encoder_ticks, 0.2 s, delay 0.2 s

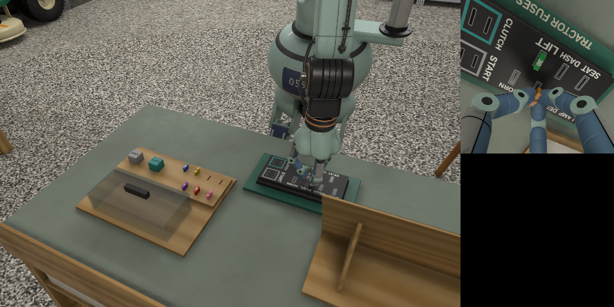R joints -15 40 108 -6 27 -68, 437 124 808, -2 -2 -100, 1 100 -2, 0, tips 0 -10 145, 4 5 144, -5 5 144. Torso joints 281. Base. Camera 1005 218 1354, -68 -35 -65, -43 90 -4
1874,2500,3271,1978,2353,1270,0,0,-10,145,4,5,144,-5,5,144,281,0,0,2048

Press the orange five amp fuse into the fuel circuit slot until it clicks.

1874,2521,3263,1973,2342,1274,40,0,20,122,-29,-16,107,29,-16,107,281,0,0,2048
